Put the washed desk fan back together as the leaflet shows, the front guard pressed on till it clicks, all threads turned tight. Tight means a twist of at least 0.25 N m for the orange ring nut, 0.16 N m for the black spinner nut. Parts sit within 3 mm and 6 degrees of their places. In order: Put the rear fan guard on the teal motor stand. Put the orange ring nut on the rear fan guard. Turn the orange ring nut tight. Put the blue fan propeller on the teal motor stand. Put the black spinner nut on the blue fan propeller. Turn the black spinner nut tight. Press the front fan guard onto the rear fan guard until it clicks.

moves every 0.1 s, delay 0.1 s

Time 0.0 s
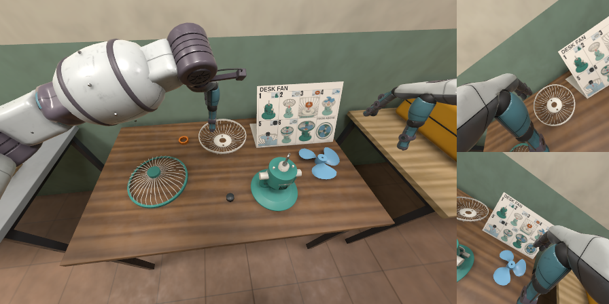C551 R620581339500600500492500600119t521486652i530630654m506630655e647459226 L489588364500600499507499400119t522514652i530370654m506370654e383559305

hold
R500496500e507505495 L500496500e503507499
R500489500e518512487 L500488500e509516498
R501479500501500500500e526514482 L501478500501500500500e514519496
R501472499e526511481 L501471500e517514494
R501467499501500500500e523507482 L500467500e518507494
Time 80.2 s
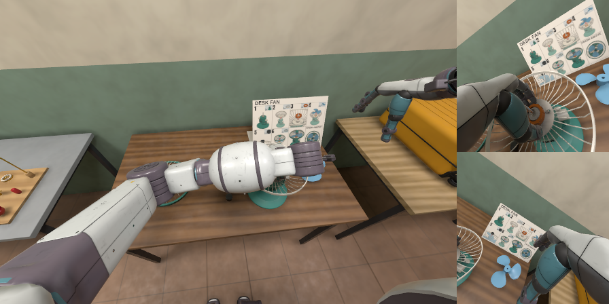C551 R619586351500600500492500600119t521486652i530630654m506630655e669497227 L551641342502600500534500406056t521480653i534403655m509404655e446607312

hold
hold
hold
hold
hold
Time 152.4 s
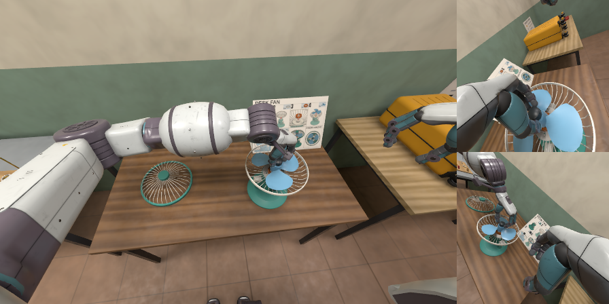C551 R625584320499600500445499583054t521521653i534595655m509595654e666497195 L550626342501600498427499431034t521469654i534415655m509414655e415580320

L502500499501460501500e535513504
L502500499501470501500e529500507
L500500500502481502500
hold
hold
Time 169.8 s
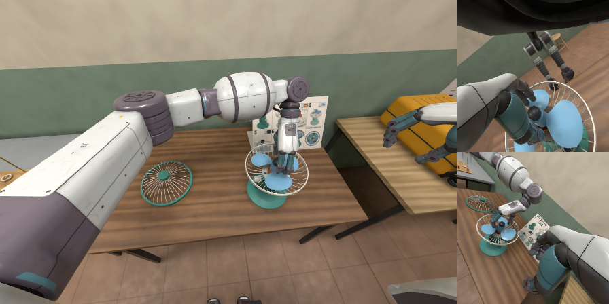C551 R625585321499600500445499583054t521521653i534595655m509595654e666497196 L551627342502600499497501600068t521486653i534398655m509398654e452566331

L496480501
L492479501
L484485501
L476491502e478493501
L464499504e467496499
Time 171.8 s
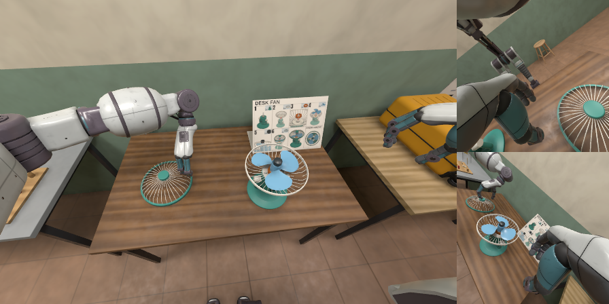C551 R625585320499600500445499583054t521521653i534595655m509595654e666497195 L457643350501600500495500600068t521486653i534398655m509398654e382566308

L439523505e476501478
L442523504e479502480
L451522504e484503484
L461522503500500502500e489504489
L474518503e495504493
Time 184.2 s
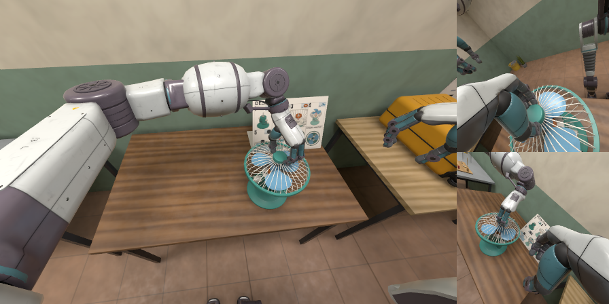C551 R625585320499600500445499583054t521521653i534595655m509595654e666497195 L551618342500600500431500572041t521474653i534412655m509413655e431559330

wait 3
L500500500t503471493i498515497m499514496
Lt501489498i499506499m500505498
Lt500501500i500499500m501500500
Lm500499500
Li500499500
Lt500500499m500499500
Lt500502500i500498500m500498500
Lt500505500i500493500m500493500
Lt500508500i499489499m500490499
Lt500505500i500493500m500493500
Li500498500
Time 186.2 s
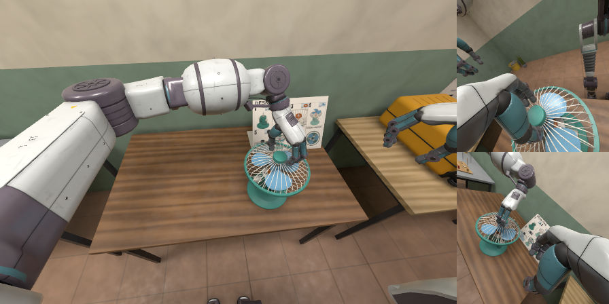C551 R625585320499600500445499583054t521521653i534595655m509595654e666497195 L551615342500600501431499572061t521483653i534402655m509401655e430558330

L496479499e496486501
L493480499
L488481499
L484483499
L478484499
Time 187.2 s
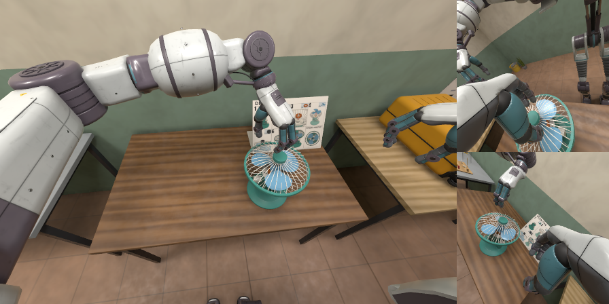C551 R625585320499600500445499583054t521521653i534595655m509595654e666497195 L534596340500600501431499572060t521482653i534402655m509401655e414548327

L477494498e480498493
L485496499e487498495
L493499499
hold
L500500500
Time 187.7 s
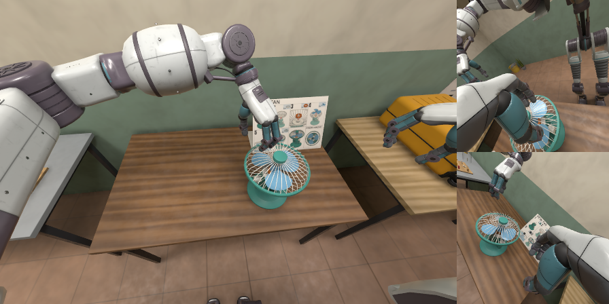C551 R625585320499600500445499583054t521521653i534595655m509595654e666497195 L524594340500600501431499572060t521482653i534402655m509401655e405547324

hold
hold
hold
hold
hold
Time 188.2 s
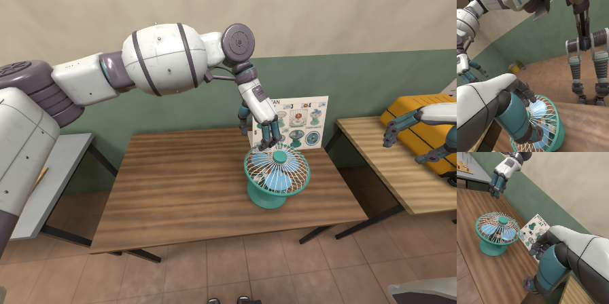C551 R625585321499600500445499583054t521521653i534595655m509595654e666497195 L524594340500600501431499572060t521482653i534402655m509401655e405547324

hold
hold
hold
hold
hold
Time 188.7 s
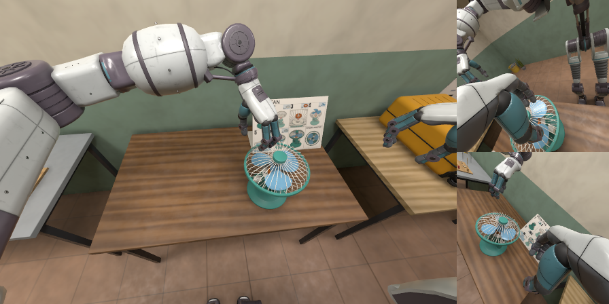C551 R625585321499600500445499583054t521521653i534595655m509595654e666497196 L524594340500600501431499572060t521482653i534402655m509401655e405547324

done
